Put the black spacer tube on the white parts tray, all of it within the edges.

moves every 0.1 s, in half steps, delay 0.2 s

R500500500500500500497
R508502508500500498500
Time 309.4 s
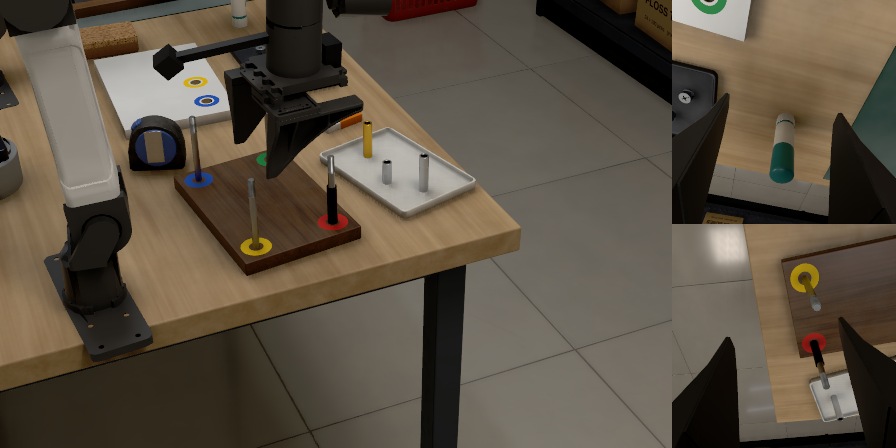C533 R477649507500600501455499589075 L437659669500600499454501589075

R522504522502500494494
R542510544502500490500
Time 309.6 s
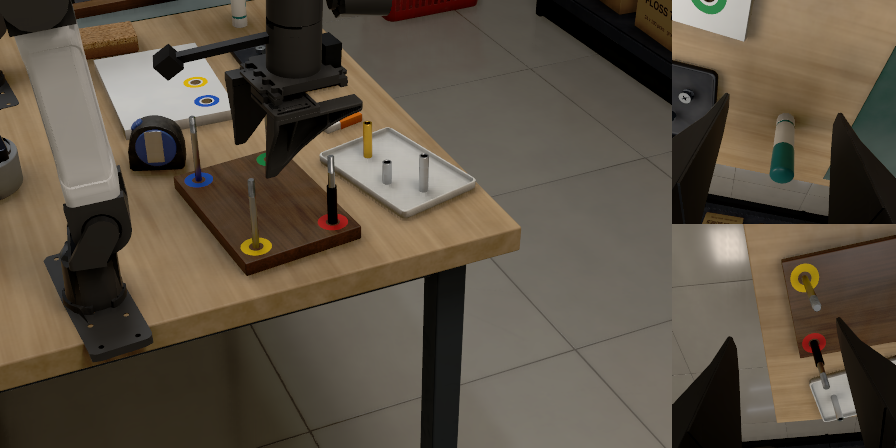C533 R477649507500600501455500589072 L437659669500600499454501589075

R566516566504500486496
R576518574504500484500
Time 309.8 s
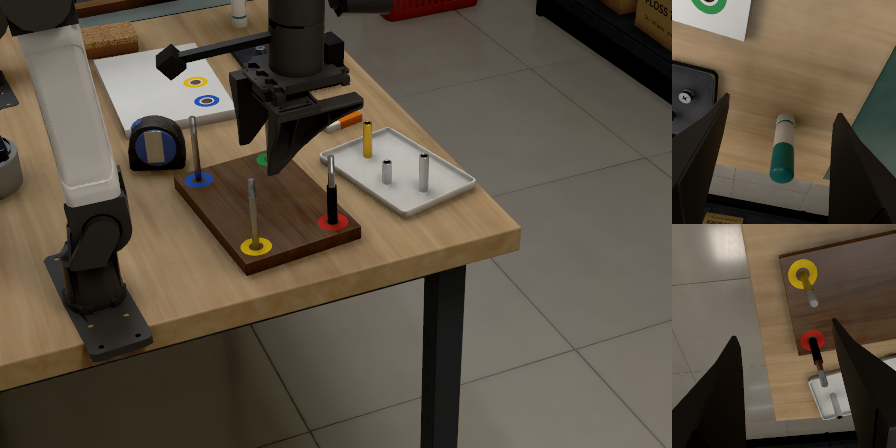C533 R478649508501600501455500589066 L437659669500600499454501589075

R574518570504502484500
R560516558502502488500
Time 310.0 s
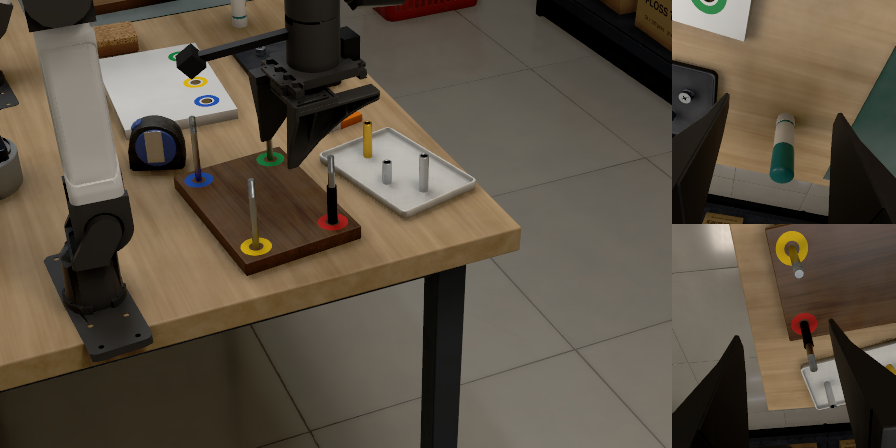C533 R485651516506600503455500589062 L437659669500600499454501589075

R544514542502500490500
R528508526
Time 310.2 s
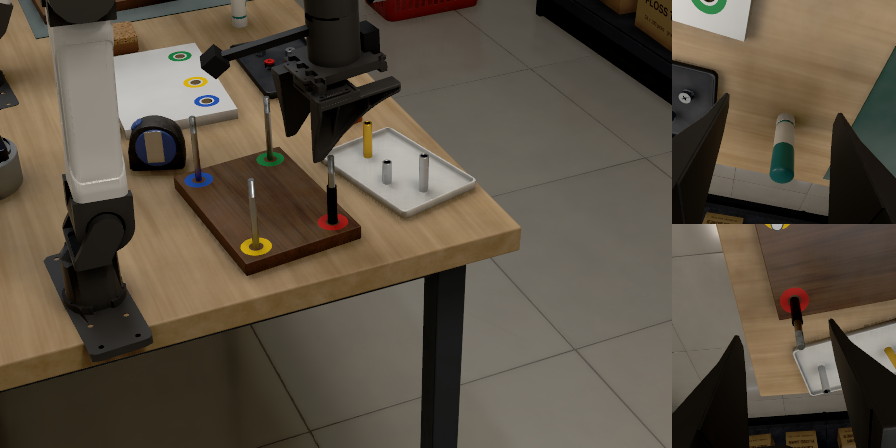C533 R491653522510599504455501590062 L437659669500600499454501589075

R518504514500500496497
R514502508500500498497
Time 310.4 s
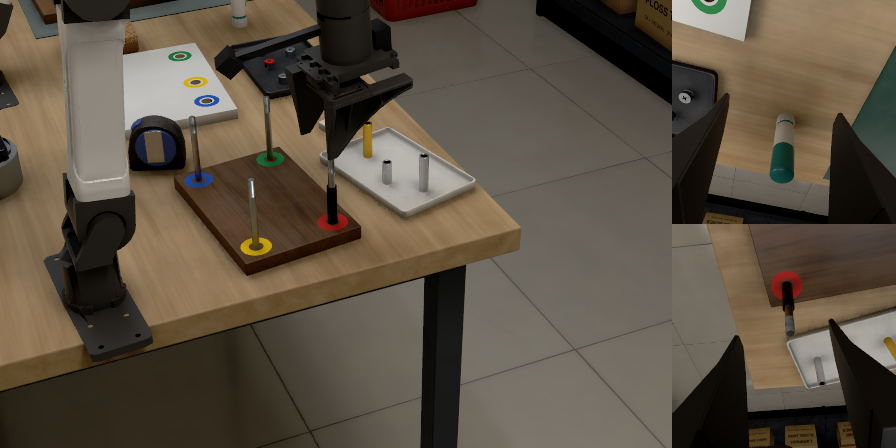C533 R494654525512599504455502589062 L437659669500600499454501589075

hold
hold
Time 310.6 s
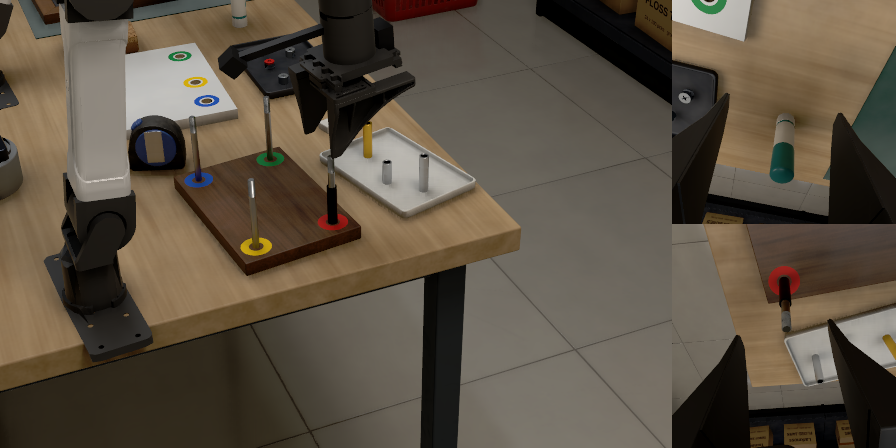C533 R494655526512599504455502589059 L437659669500600499454501589075

hold
R510516506
R510534506498500498486
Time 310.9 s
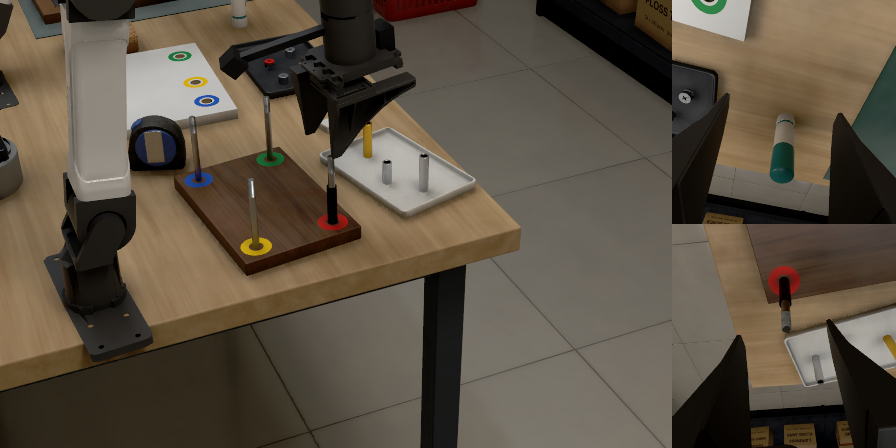C533 R494655526512599505455501589059 L437659669500600499454501589075

R506566504
R502586502496500504485
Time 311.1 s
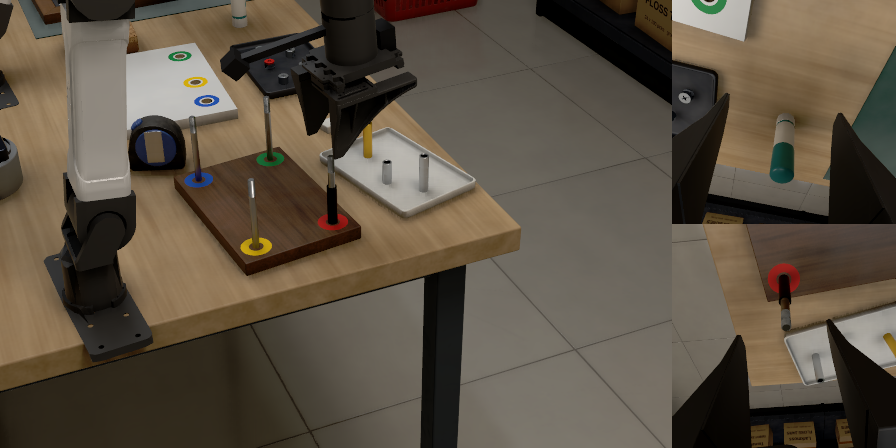C533 R495655526513599505455502589059 L437659669500600499454501589075

R502590500
R502580502496502504494
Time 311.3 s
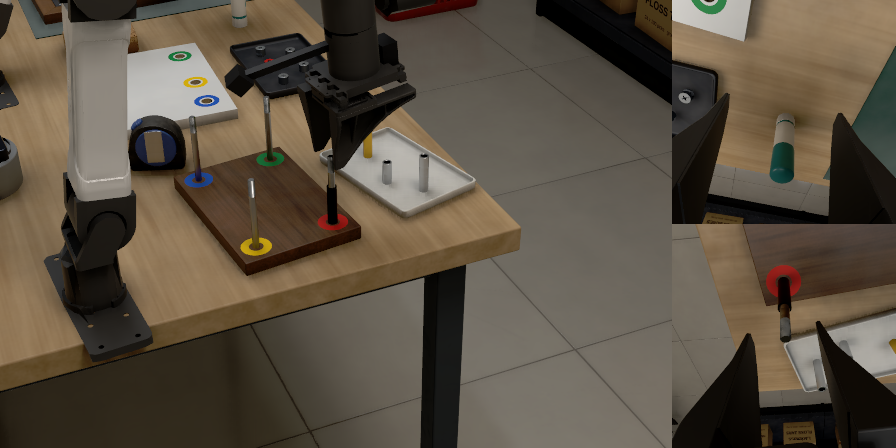C533 R496662527514599505455502589034 L437659669500600499454501589075

R500562500
R498542498
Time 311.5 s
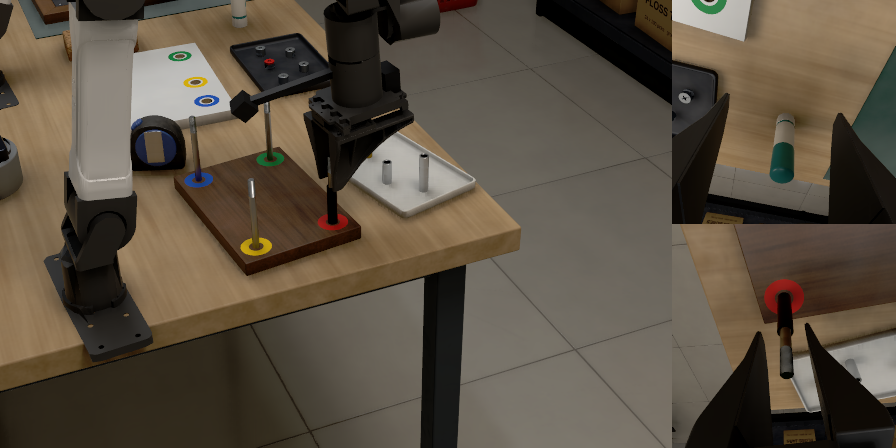C533 R496670527512599504455502589024 L437659669500600499454501589075

R496528498498500500500
hold
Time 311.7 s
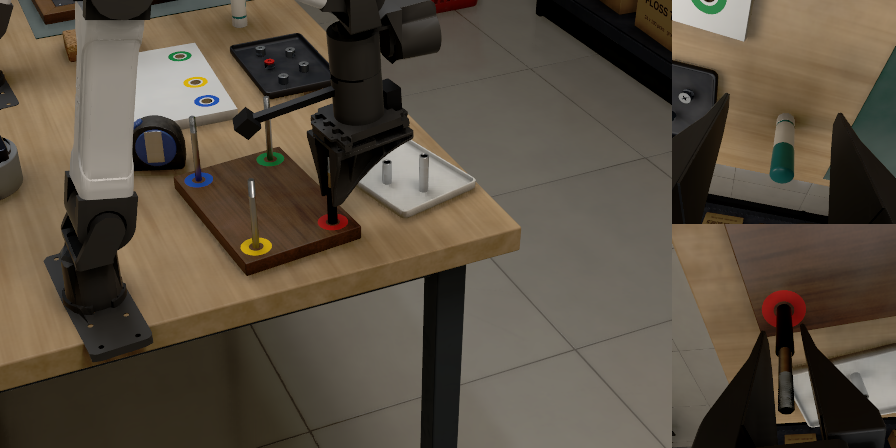C533 R496674527512599504455502589024 L437659669500600499454501589075

hold
R500508498498500500485
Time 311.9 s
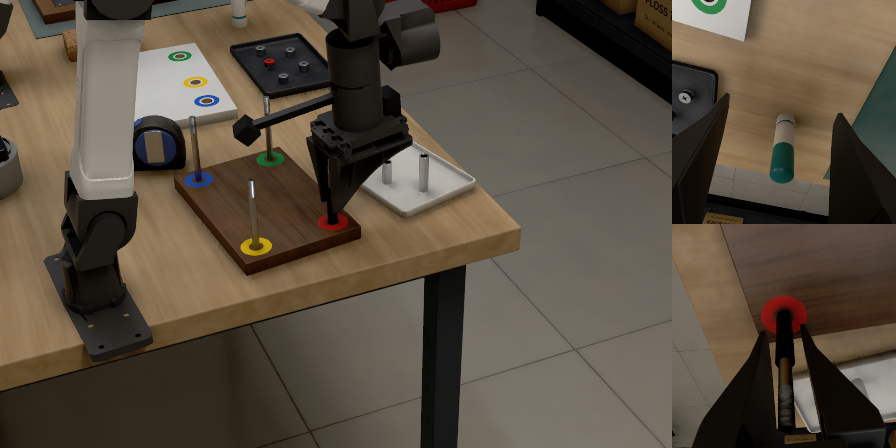C533 R496676527512599504455502589024 L437659669500600499454501589075

hold
hold
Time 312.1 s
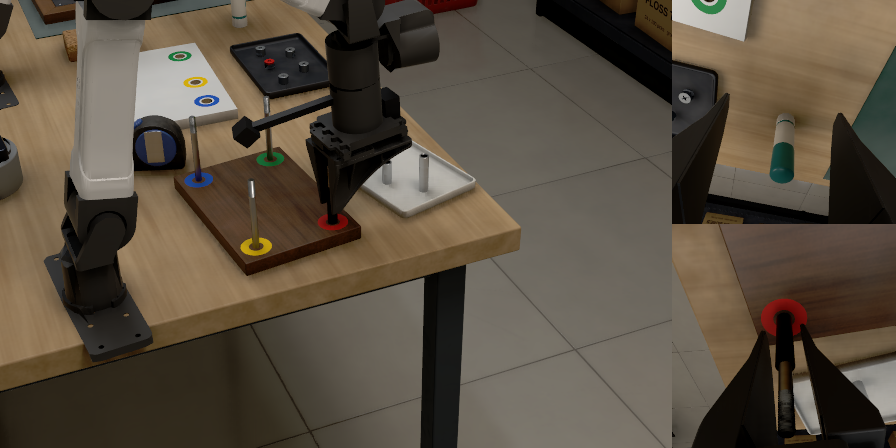C533 R496676527512599504455502589024 L437659669500600499454501589075

R500506500498500500496
hold
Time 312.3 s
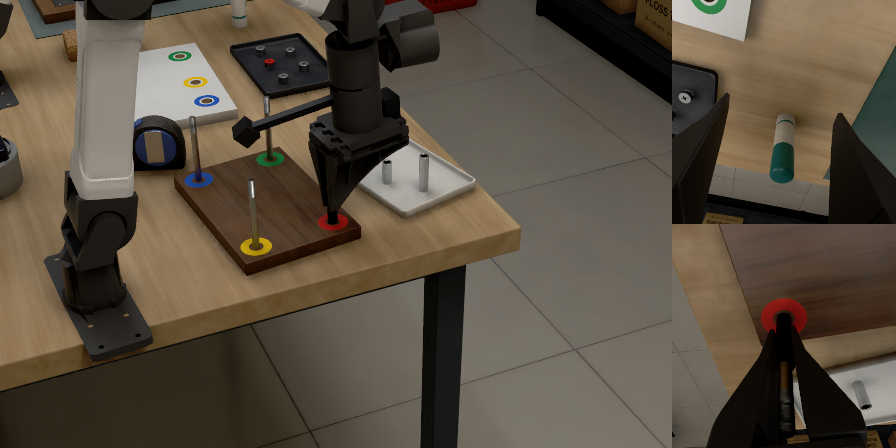C533 R496676527512599504455502589011 L437659669500600499454501589075

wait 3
R500488498
R500468498
R498440500498500500500
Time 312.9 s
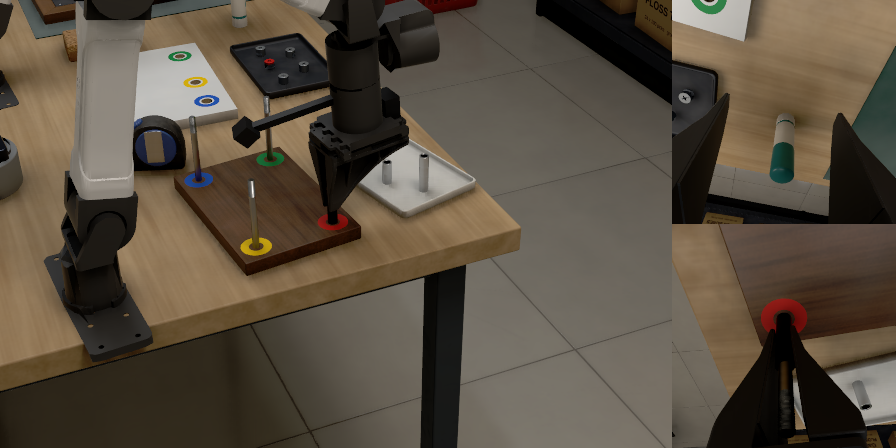C533 R496676527512599504455502589011 L437659669500600499454501589075

R498418500
R498402500
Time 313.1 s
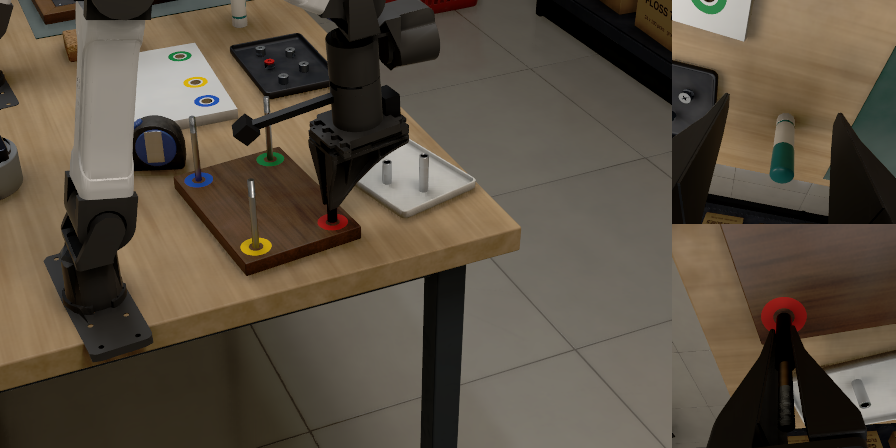C533 R496675527511599503455502589011 L437659669500600499454501589075

R496400500
R496406500
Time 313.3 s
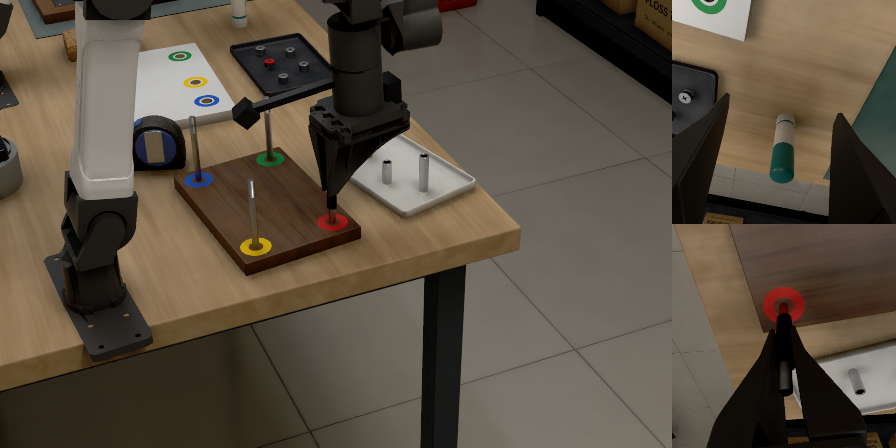C533 R495671527510599503455502589011 L437659669500600499454501589075

R498416502
R508432516
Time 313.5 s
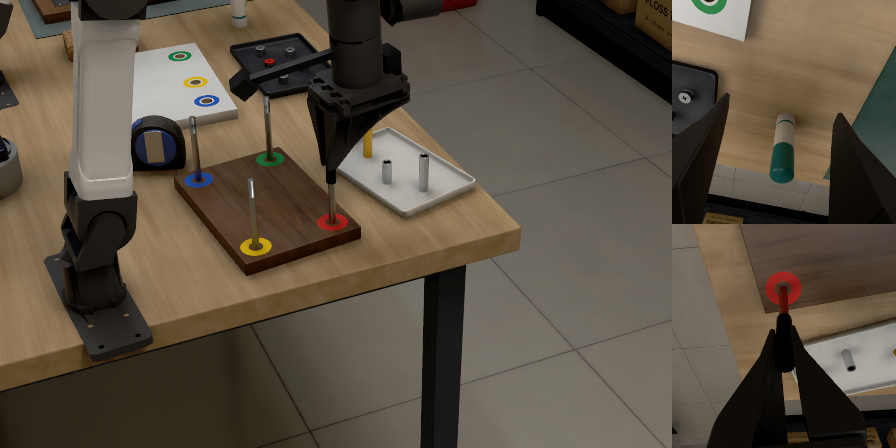C533 R495660527511599503455502589011 L437659669500600499454501589075

R520456536500500498500
R536484560500500500500
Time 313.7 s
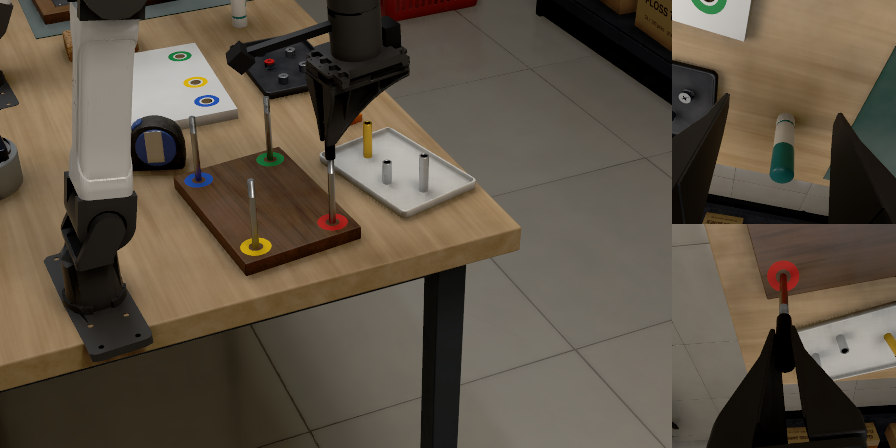C533 R496652527511599503455502589011 L437659669500600499454501589075

R546506576500500500500
R554522586
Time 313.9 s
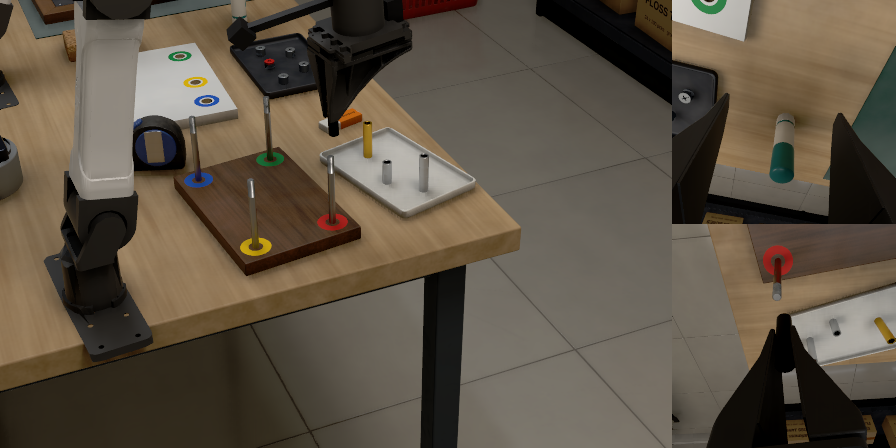C533 R497647530513599504455502589011 L437659669500600499454501589075

R554532588500502500500
R554542588500502498500
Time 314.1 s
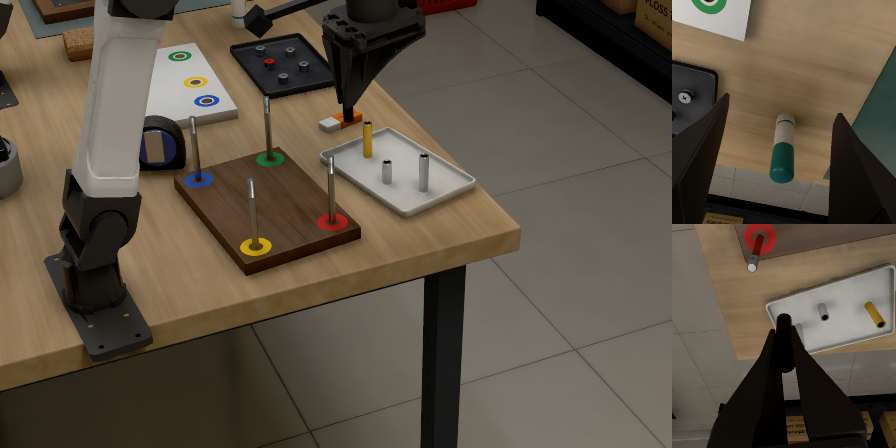C533 R502647538513599505455501589011 L437659669500600499454501589075

R550548582
R544554572
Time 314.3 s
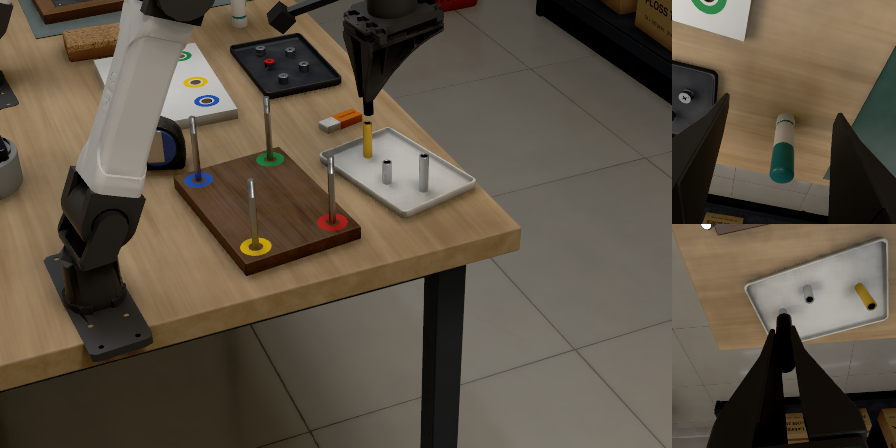C533 R508650547514599506455501589011 L437659669500600499454501589075

R534554558498500502500
R518548536
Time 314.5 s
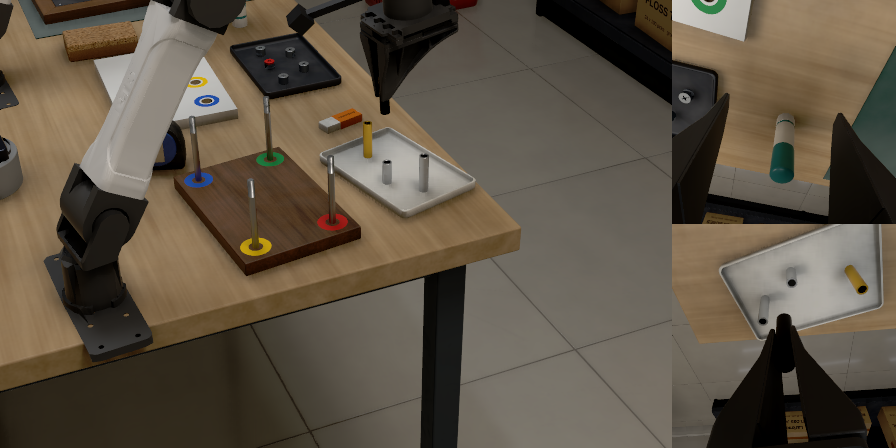C533 R513654555515599506455501589011 L437659669500600499454501589075

R510534522496500504500
R506520512
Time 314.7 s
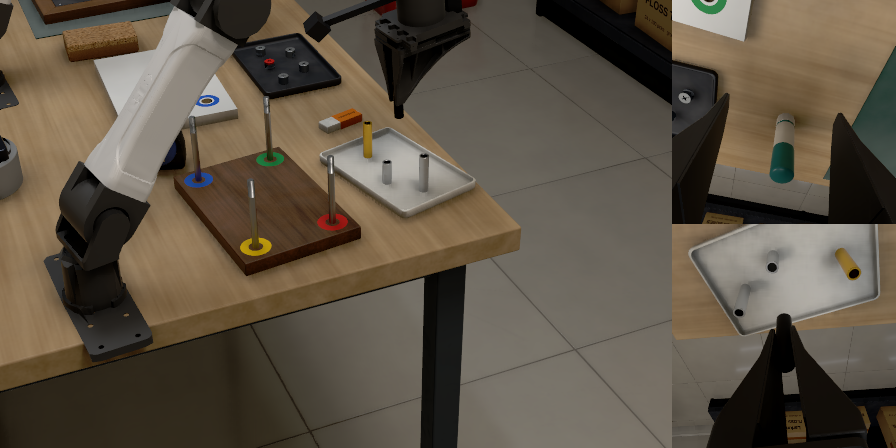C533 R517659561515599507455501589011 L437659669500600499454501589075

hold
hold
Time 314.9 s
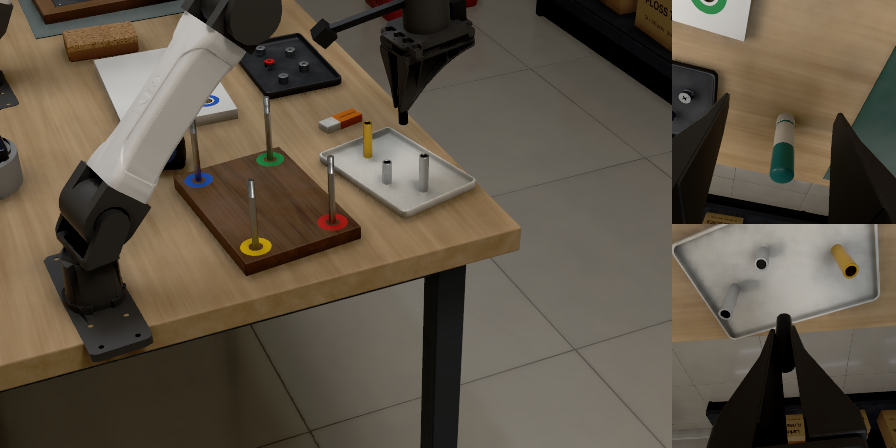C533 R518662563514599506455501589011 L437659669500600499454501589075

hold
R498526502498500504500
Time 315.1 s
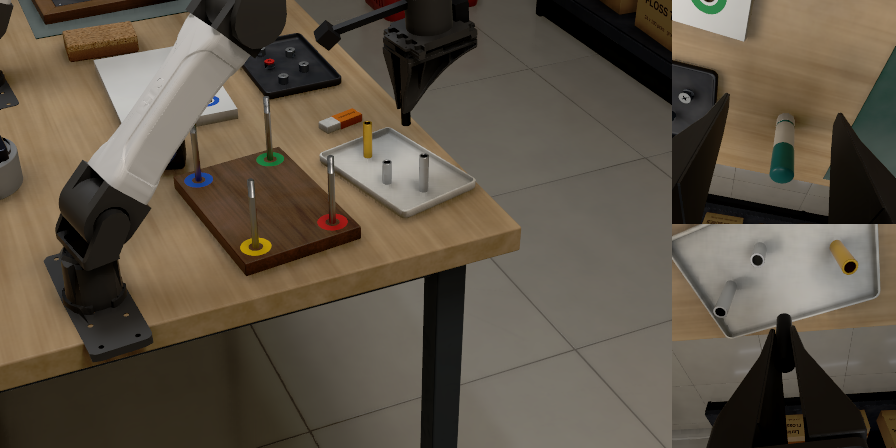C533 R518663563514599506455501589011 L437659669500600499454501589075

R498544502498500506500
R494572502496500508500
R494584502496500510500
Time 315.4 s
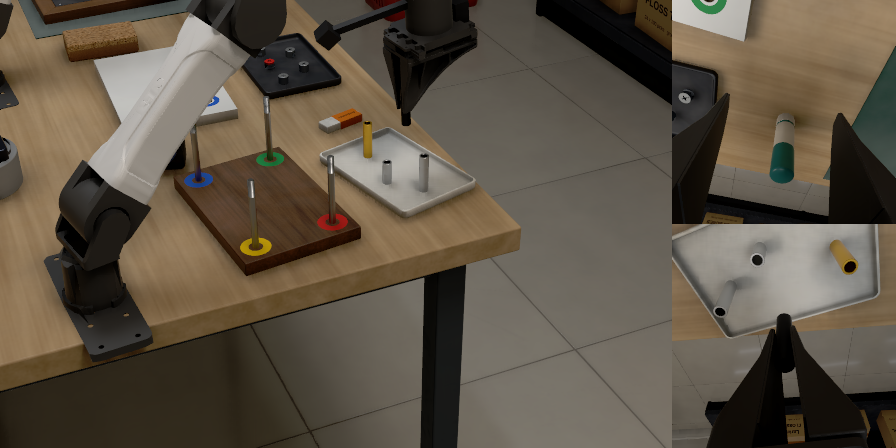C533 R518663563514599506455501589011 L437659669500600499454501589075

R496580500
R494566502
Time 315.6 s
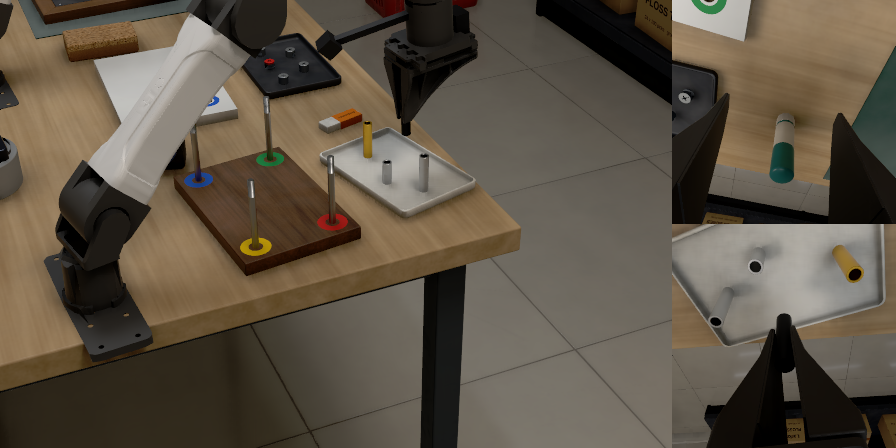C533 R518667563513599506455501589011 L437659669500600499454501589075

R496548502
R498532502
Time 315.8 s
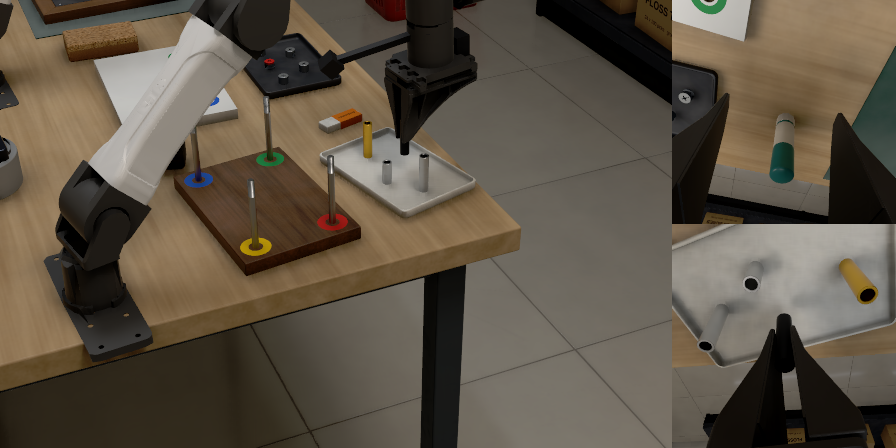C533 R518675563510599505455501589011 L437659669500600499454501589075

R500518504
hold
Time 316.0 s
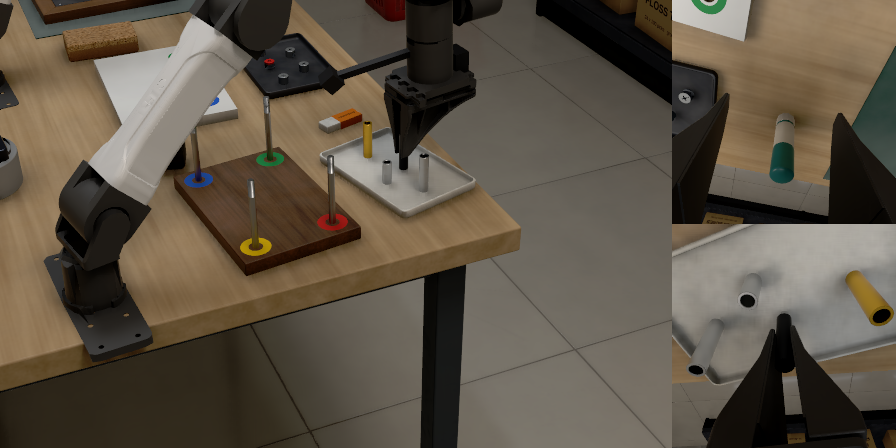C533 R518679563510599504455501589011 L437659669500600499454501589075

hold
R500518502502500502517
R500518504
hold
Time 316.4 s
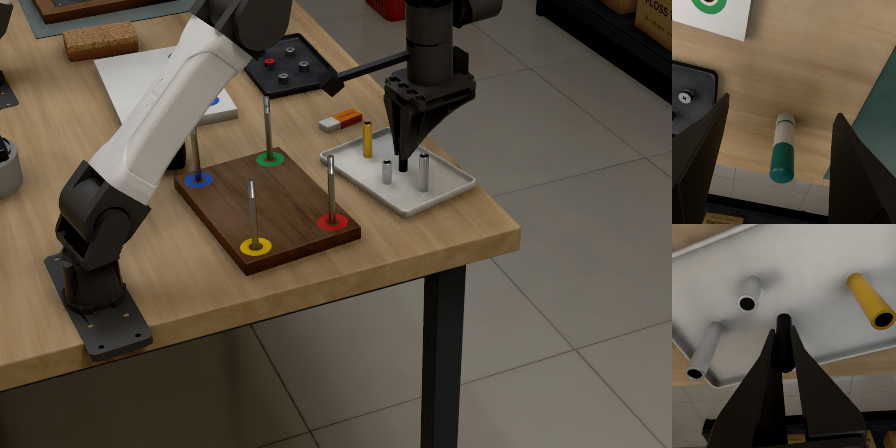C533 R518680563510599504455501589011 L437659669500600499454501589075

hold
R502506504
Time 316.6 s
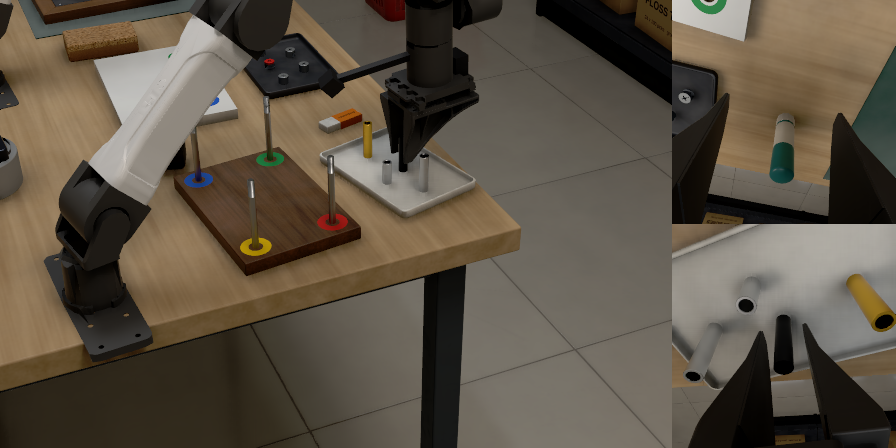C533 R518680563509599504455500589028 L437659669500600499454501589075

R500494504
R500466506502500498500
R504436506
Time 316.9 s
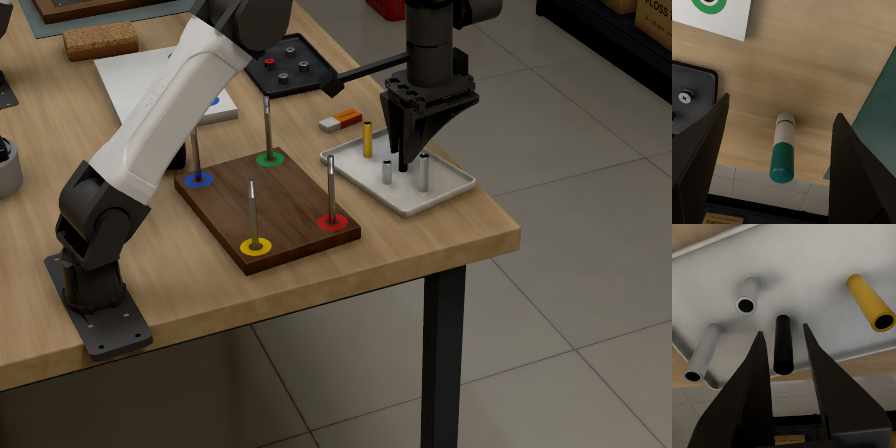C533 R518680563509599504455500589028 L437659669500600499454501589075

R500414502504500496511
R488408494506500496500
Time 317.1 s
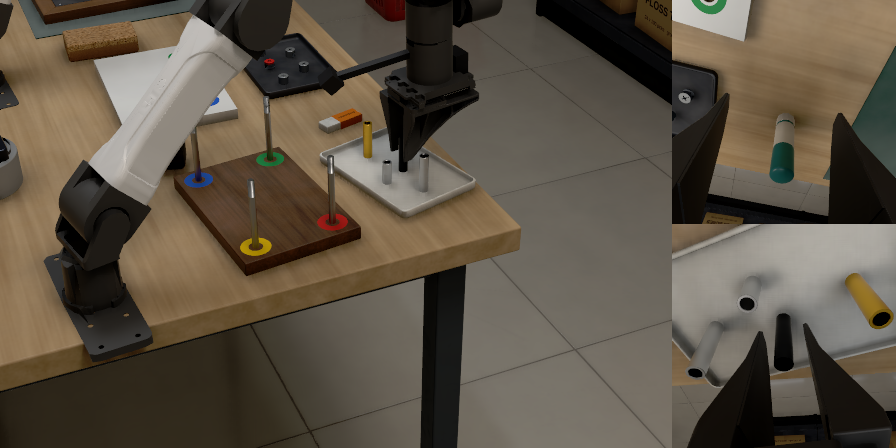C533 R517678563509599504455501589028 L437659669500600499454501589075

R470418482504500498530
R454422472
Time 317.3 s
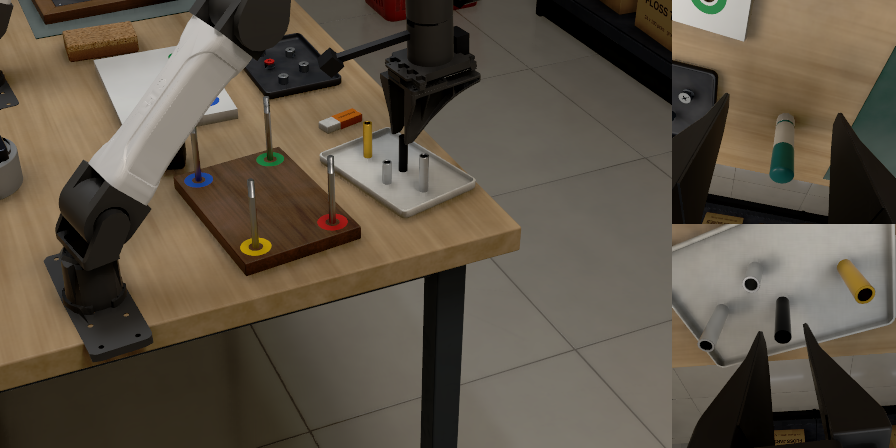C533 R518673563510599504455501589028 L437659669500600499454501589075

R452432466502500498513
R456448472
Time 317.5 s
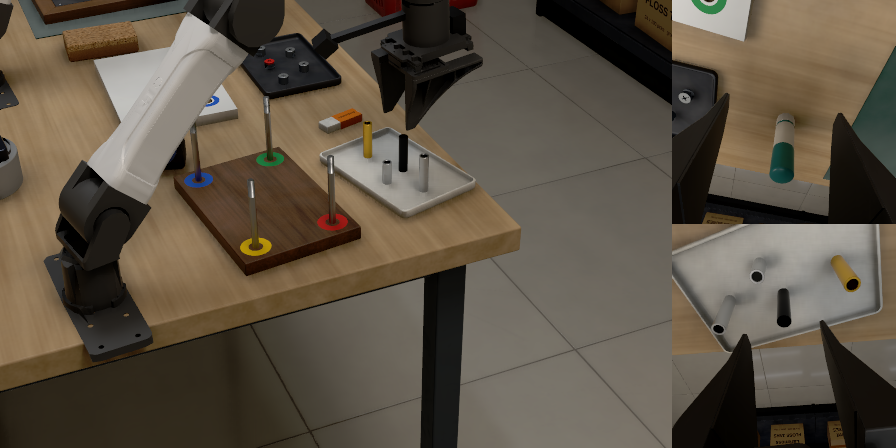C533 R516666562511599506455500589050 L437659669500600499454501589075

R470468480
hold
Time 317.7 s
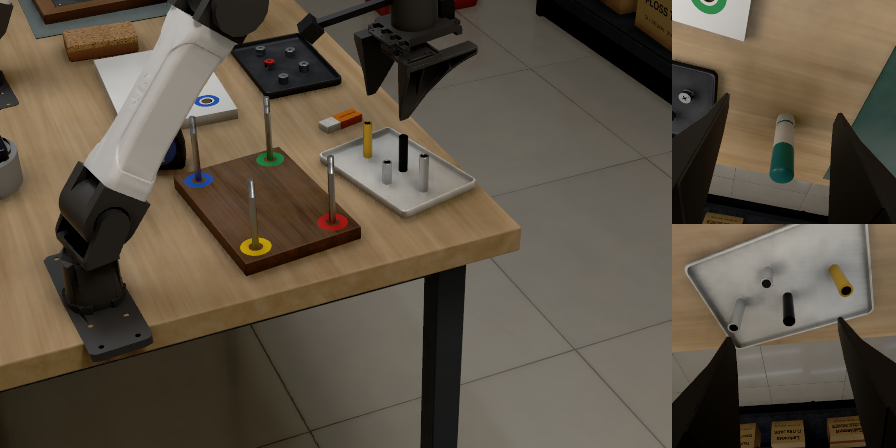C533 R512658559512599506455500589075 L437659669500600499454501589075

hold
hold
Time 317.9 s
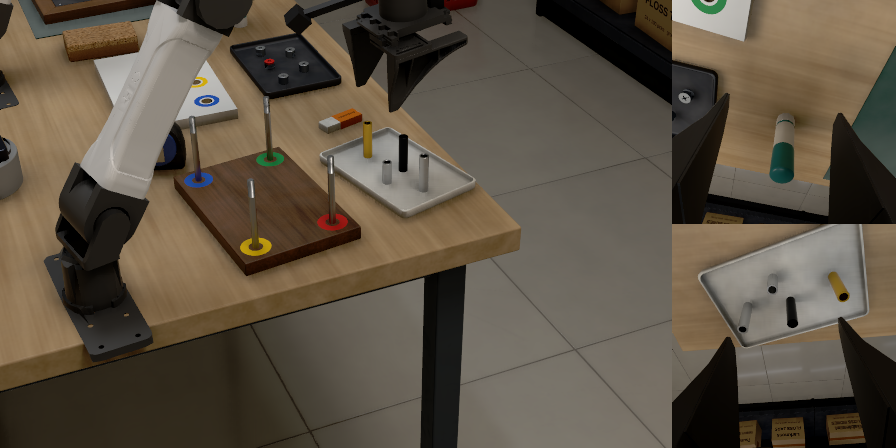C533 R510656557512599506455500589075 L437659669500600499454501589075

hold
hold
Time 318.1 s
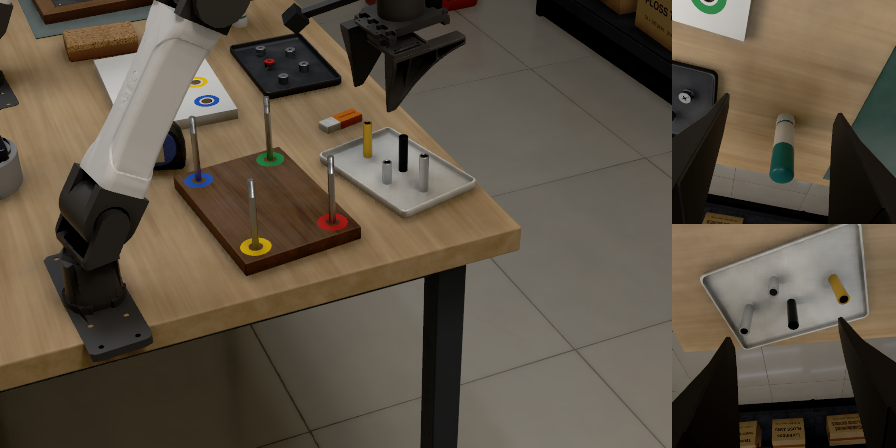C533 R509655557512599506455500589075 L437659669500600499454501589075

hold
hold
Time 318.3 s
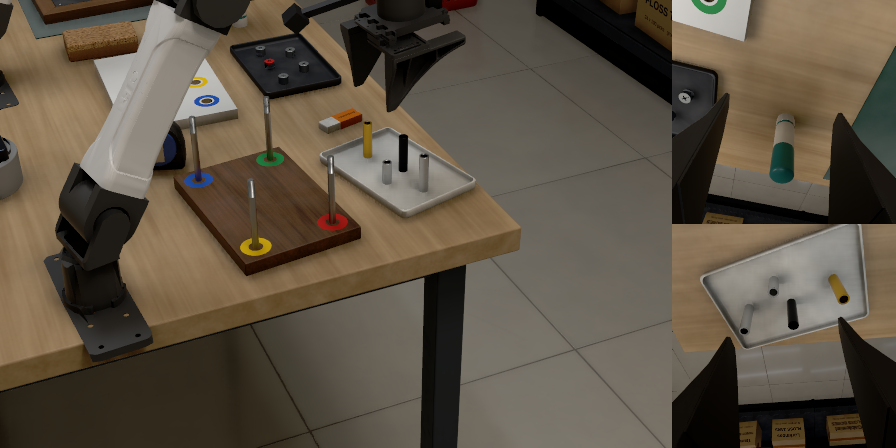C533 R509655557512599506455500589075 L437659669500600499454501589075

hold
hold
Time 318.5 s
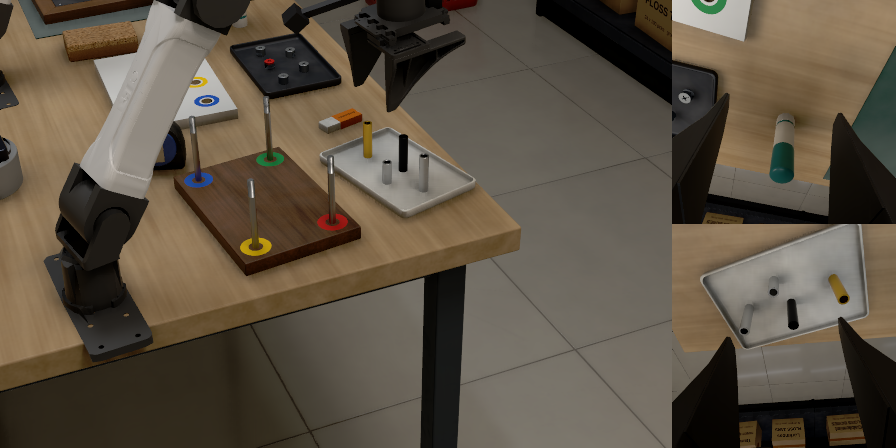C533 R509655557512599506455500589075 L437659669500600499454501589075

hold
hold
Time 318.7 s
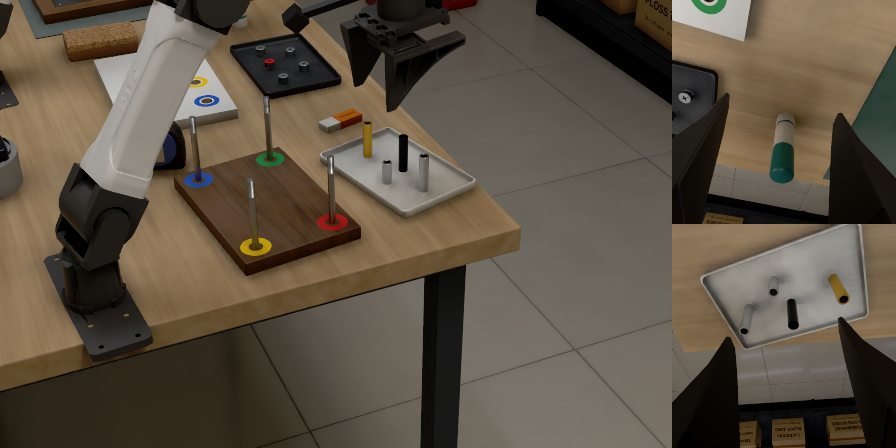C533 R509655557512599506455500589075 L437659669500600499454501589075

done
